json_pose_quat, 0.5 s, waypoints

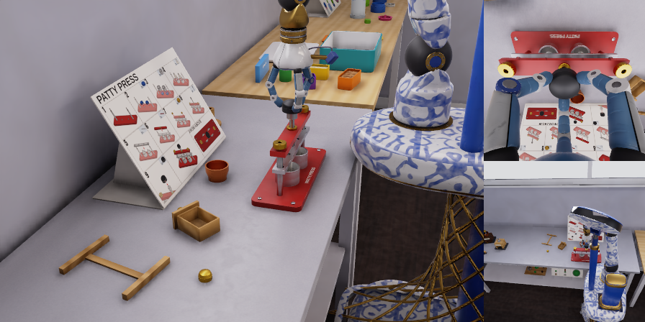R 352 211 202, 0 0 -100, 50 87 0, 40, tips 0 -27 146, 24 14 146, -26 14 146. Base. Camera 59 1421 669, 30 -84 -45, -95 -32 -3
{"arm": {"position": [0.352, 0.211, 0.202], "rotation": [0.000, -0.257, -0.966, 0.000], "gripper": 0.040, "thumb": [0.000, -0.027, 0.146], "index": [0.024, 0.014, 0.146], "middle": [-0.026, 0.014, 0.146]}, "base": [0.000, 0.000, 0.000]}

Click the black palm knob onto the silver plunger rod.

{"arm": {"position": [0.352, 0.210, 0.188], "gripper": 0.026, "thumb": [0.000, -0.013, 0.140], "index": [0.006, 0.003, 0.137], "middle": [-0.006, 0.004, 0.137]}}
